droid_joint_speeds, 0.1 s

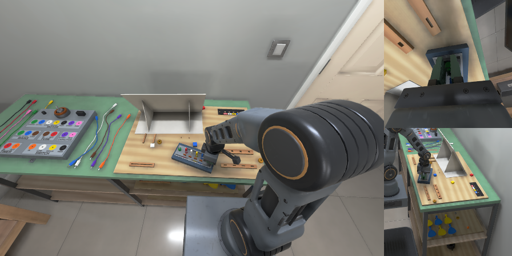R joints -19 6 140 0 34 -52, 331 92 63, 0 0 -100, -94 33 0, 14. Torso joints 437. Base. Head 2 50. Camera 17 169 661, 64 2 -77, 4 -100 0

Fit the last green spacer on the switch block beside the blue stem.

[0.00, 0.00, 0.00, 0.00, 0.00, 0.00, 0.69, 0.000, 0.000, 0.000, 0.00, 0.00, 0.00]
